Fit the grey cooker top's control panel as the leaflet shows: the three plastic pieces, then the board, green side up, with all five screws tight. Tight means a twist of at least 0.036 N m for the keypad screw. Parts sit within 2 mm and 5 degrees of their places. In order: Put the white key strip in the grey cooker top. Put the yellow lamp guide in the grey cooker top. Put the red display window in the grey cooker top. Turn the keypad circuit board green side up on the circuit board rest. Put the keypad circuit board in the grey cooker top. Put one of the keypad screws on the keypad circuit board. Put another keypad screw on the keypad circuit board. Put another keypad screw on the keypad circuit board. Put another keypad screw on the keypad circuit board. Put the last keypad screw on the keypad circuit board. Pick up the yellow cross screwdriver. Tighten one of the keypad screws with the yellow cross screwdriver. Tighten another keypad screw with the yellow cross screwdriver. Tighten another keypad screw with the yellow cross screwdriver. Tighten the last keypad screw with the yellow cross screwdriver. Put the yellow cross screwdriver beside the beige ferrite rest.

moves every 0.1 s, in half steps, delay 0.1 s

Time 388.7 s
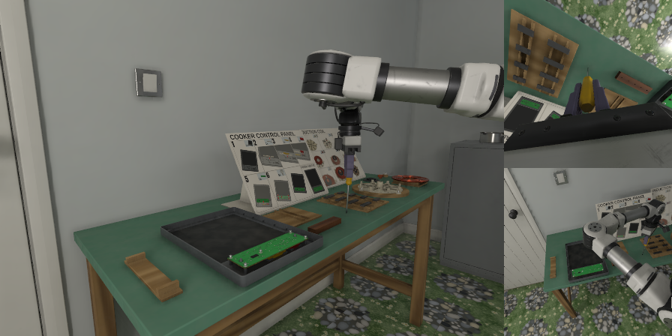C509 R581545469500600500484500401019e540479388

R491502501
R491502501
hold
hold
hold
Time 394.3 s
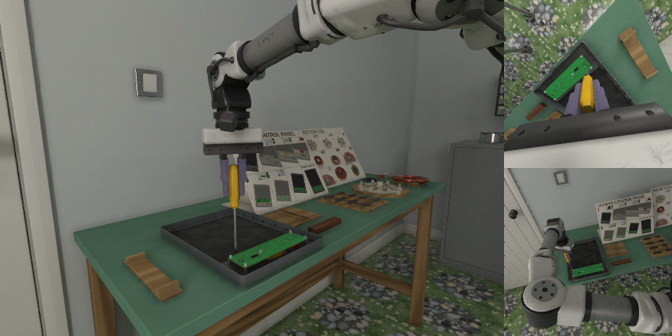C509 R493536384500600499402500479019e551465314

R483512517
R492510506
R498508501
R501508502501508502500
R503508500500550500500
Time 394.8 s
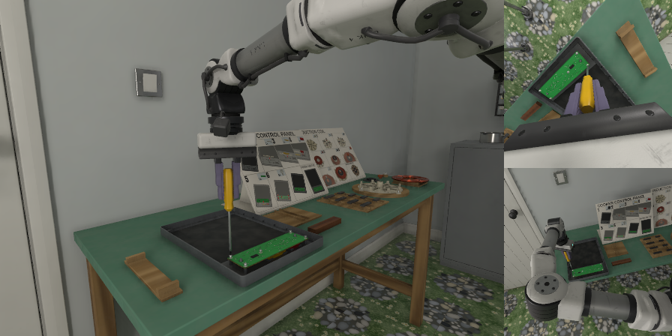C509 R490539386500600499402500479019e548467318

R504508499502596499500
R504508499502620499500
R506508498502626499500
R506508498502626499500
R505508496502626499500
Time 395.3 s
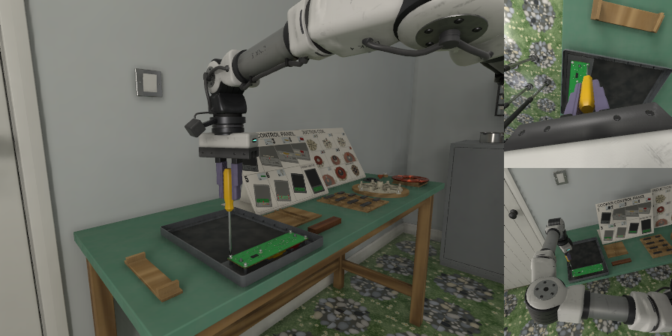C509 R491539386500600499415500553019e548471316

R504508495502626499500
R502508493502626499500
R502508493502628499500
R501508494500628500500
R499508496500626500500
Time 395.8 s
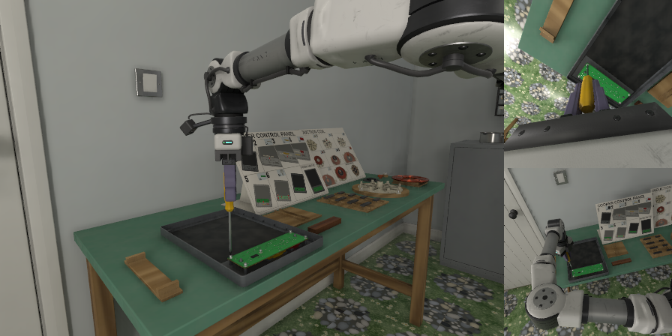C509 R492539385500600500511500599019e548476314

R498508494500626500500
R496508495500626500500
R496508495500628500500
R496508498500628500500
R494506499500618500500
